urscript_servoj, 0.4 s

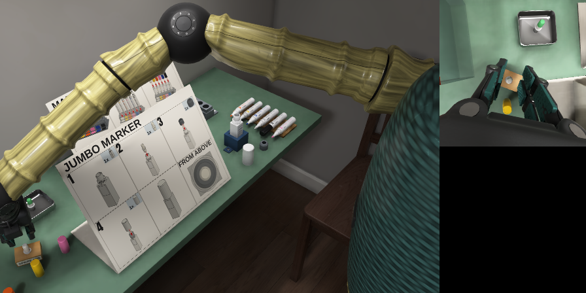R joints 102 -4 49 64 -82 -65 -71, 920 108 89, 29 -26 -92, -67 -74 0, 32. Torso joints 690. Camera 250 576 933, 25 -71 -66, -94 -34 0
servoj([1.7858, -0.0677, 0.8476, 1.1226, -1.4319, -1.1356, -1.2470])
rq_move(183)
set_torso([0.690])

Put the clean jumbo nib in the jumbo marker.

servoj([1.7544, -0.0815, 0.8219, 1.1039, -1.4386, -1.1066, -1.2377])
